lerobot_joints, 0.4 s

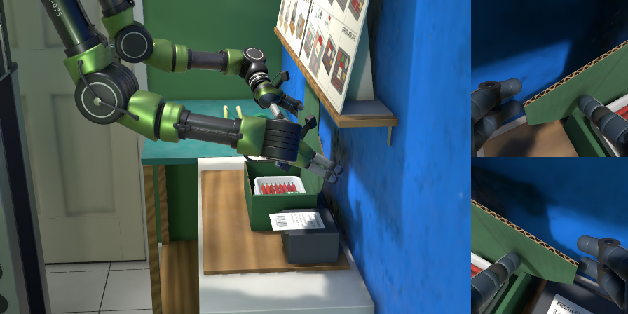R joints 11 15 67 64 -84 19, 665 -154 192, 70 42 -58, 51 -86 0, 54, tips 0 -36 145, 12 35 146, -12 35 147. L joints 11 15 67 64 -85 18, 663 159 193, 70 -42 -58, -51 -86 0, 54, tips 0 36 145, 12 -35 146, -12 -36 147. Torso joints 795. Base. Camera 395 -1361 724, 6 92 -38, 100 -6 0
{"right_j1.pos": 10.7, "right_j2.pos": 15.3, "right_j3.pos": 67.1, "right_j4.pos": 64.3, "right_j5.pos": -84.2, "right_j6.pos": 18.7, "right_grip.pos": 43, "right_thumb_x.pos": 0.0, "right_thumb_y.pos": -36.3, "right_thumb_z.pos": 145.4, "right_index_x.pos": 11.5, "right_index_y.pos": 34.6, "right_index_z.pos": 146.4, "right_middle_x.pos": -11.5, "right_middle_y.pos": 35.0, "right_middle_z.pos": 146.5, "left_j1.pos": 11.4, "left_j2.pos": 15.2, "left_j3.pos": 67.4, "left_j4.pos": 64.2, "left_j5.pos": -85.0, "left_j6.pos": 18.4, "left_grip.pos": 43, "left_thumb_x.pos": 0.0, "left_thumb_y.pos": 36.5, "left_thumb_z.pos": 145.4, "left_index_x.pos": 11.5, "left_index_y.pos": -34.7, "left_index_z.pos": 146.5, "left_middle_x.pos": -11.5, "left_middle_y.pos": -35.6, "left_middle_z.pos": 146.6, "t1.pos": 794.6, "forward.pos": 0.0, "left.pos": 0.0, "turn_left.pos": 0.0}

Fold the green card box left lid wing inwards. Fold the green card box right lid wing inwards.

{"right_j1.pos": 6.8, "right_j2.pos": 10.6, "right_j3.pos": 73.7, "right_j4.pos": 64.4, "right_j5.pos": -75.1, "right_j6.pos": 25.2, "right_grip.pos": 43, "right_thumb_x.pos": 0.0, "right_thumb_y.pos": -36.6, "right_thumb_z.pos": 145.3, "right_index_x.pos": 11.5, "right_index_y.pos": 34.5, "right_index_z.pos": 146.4, "right_middle_x.pos": -11.5, "right_middle_y.pos": 34.9, "right_middle_z.pos": 146.4, "left_j1.pos": 7.0, "left_j2.pos": 10.8, "left_j3.pos": 73.5, "left_j4.pos": 64.4, "left_j5.pos": -75.8, "left_j6.pos": 24.8, "left_grip.pos": 43, "left_thumb_x.pos": 0.0, "left_thumb_y.pos": 36.7, "left_thumb_z.pos": 145.5, "left_index_x.pos": 11.5, "left_index_y.pos": -34.4, "left_index_z.pos": 146.7, "left_middle_x.pos": -11.5, "left_middle_y.pos": -36.0, "left_middle_z.pos": 147.0, "t1.pos": 794.5, "forward.pos": 0.1, "left.pos": 0.0, "turn_left.pos": 0.0}
